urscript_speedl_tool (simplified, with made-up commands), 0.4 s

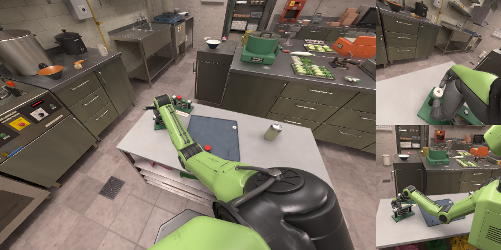R -199 559 555, -21 98 -6, -25 0 97, 18, tips 17 24 107, 17 70 108, 7 44 74, -10 40 65. Head -28 49. Camera 633, 0 75 66, 100 0 0

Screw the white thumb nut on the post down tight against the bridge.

speedl(in_tool([-0.001, 0.001, -0.001, 0.04, -0.27, -0.36]), a=5)
rq_move(207)
set_thumb([0.000, 0.000, 0.000])
set_index([0.000, 0.000, 0.000])
set_middle([0.000, 0.000, 0.000])
set_ring([0.000, 0.000, 0.000])
set_head([0.00, 0.00])
